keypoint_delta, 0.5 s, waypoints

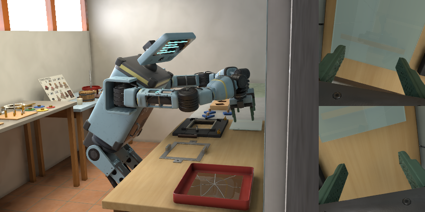R 425 445 1829, 18 98 11, 94 -13 -31, 80. L 492 445 2059, 9 98 -16, -95 13 28, 80. Base. Camera 533, -1 19 98, 100 4 0

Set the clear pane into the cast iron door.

R541511539471488515473514516 L538509541470489502471513501 B500500500
